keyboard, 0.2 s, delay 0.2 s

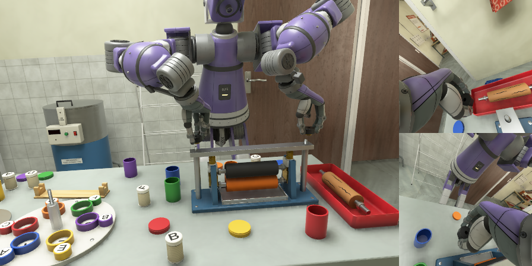R -22 226 741, 0 100 0, 46 0 89, 26, tips 15 26 124, 24 66 125, 6 68 125, -10 43 56. L 311 219 749, 0 100 0, -94 0 -35, 26, tips 14 -26 124, 23 -67 125, 6 -67 125, -10 -43 55. Base. Camera 1190, -1 28 96, 100 5 0

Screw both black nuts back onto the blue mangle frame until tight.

R> r7 s9 q8 x15 L> a7 r8 s13 q5 x15
